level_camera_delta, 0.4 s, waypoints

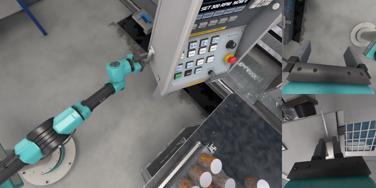R 88 631 420, 82 17 54, -55 -1 84, 22. L -571 413 288, 46 89 3, -57 32 -75, 94. Camera 1640, 9 94 32, 100 -9 0

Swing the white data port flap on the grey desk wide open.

R479487494498516501495 L500500500
